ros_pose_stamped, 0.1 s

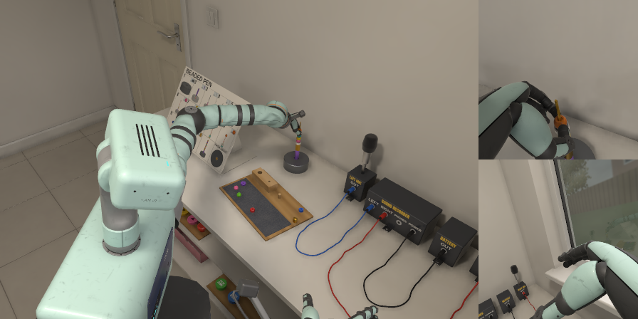R 434 -111 438, 36 82 -44, 93 -30 21, 81, tips 13 -10 103, 18 89 104, 3 90 105. L 416 778 162, 57 7 -82, 12 -99 0, 5, tips 15 -25 90, 15 -50 92, 6 -37 56. Base. Camera 318 -456 981, -8 78 -62, 99 10 0
right_pose: {position: {x: 0.4335, y: -0.1110, z: 0.4379}, orientation: {x: -0.652, y: -0.545, z: -0.473, w: 0.233}}
right_gripper: {position: 0.0806}
right_thumb: {thumb_x: 0.0126, thumb_y: -0.0103, thumb_z: 0.1033}
right_index: {index_x: 0.0178, index_y: 0.0890, index_z: 0.1043}
right_middle: {middle_x: 0.0034, middle_y: 0.0896, middle_z: 0.1053}
left_pose: {position: {x: 0.4158, y: 0.7779, z: 0.1617}, orientation: {x: -0.952, y: -0.059, z: -0.300, w: 0.019}}
left_gripper: {position: 0.0054}
left_thumb: {thumb_x: 0.0147, thumb_y: -0.0254, thumb_z: 0.0903}
left_index: {index_x: 0.0150, index_y: -0.0501, index_z: 0.0917}
left_middle: {middle_x: 0.0056, middle_y: -0.0367, middle_z: 0.0564}
base: {forward: 0.0000, left: 0.0000, turn_left: 0.000}

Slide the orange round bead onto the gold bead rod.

right_pose: {position: {x: 0.4335, y: -0.1109, z: 0.4379}, orientation: {x: -0.652, y: -0.545, z: -0.473, w: 0.233}}
left_pose: {position: {x: 0.4161, y: 0.7779, z: 0.1617}, orientation: {x: -0.952, y: -0.059, z: -0.300, w: 0.019}}
left_gripper: {position: 0.0037}
left_thumb: {thumb_x: 0.0152, thumb_y: -0.0259, thumb_z: 0.0903}
left_index: {index_x: 0.0150, index_y: -0.0486, index_z: 0.0912}
left_middle: {middle_x: 0.0056, middle_y: -0.0367, middle_z: 0.0566}
base: {forward: 0.0000, left: 0.0001, turn_left: 0.000}
